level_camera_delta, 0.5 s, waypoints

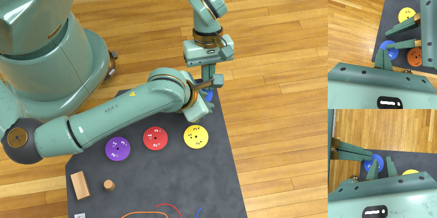R 110 825 341, 49 84 24, 44 0 -90, 23. L 118 822 386, 9 86 -50, -98 0 -18, 1. Camera 849, 1 93 36, 100 -1 0

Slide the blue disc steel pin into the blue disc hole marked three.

R500503500500500501501 L500501500502500501515
